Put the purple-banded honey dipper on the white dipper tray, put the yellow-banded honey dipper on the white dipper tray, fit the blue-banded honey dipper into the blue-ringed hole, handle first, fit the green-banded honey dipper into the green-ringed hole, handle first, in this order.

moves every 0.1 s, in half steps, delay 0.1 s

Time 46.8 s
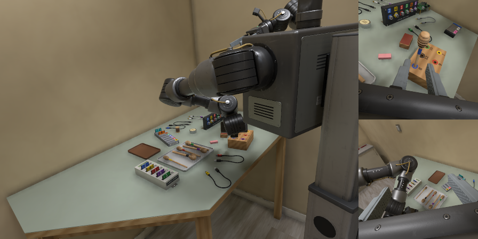C520 R560512499407534488489504599110e658519547 L553609491518547586598500480030e487552471

L474478510479494488500
L464472517472492485500e443432481
L464474517471490482500e426490449
L457478518468488483500e411550414
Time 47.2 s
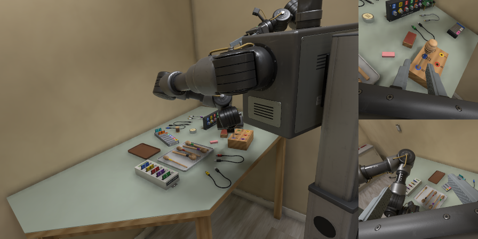C520 R560512499407535488489504599110e658519547 L549605492519556581598491484030e480542469

L448484518469488486500e413544406
L443488518471488487500e430500427
L450488519471486487500e449468453
L451490522469486486500e459458460
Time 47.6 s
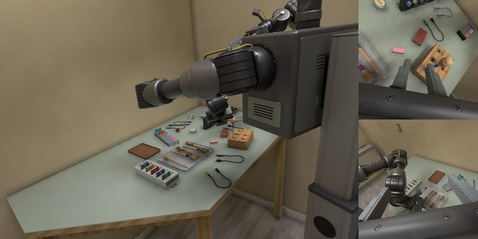C520 R559512499407535488489504599110e658519547 L539602496519570569597478496030e463547453

L451492522467486485497e464460464
L447496520466484487500e471464476
L444496523468482488500
L444500521467482490500
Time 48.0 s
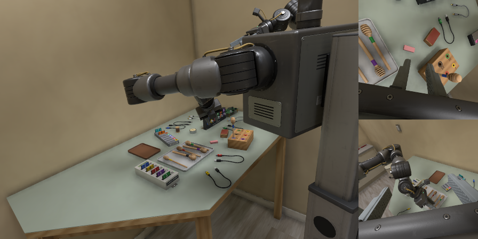C520 R560512499407535488489504599110e658519547 L529600501520582553595470512027e456539447

L447504520467482492500
L452506518468482492500
L458512516468482492500e504472511
L461518513468482494500e512470521
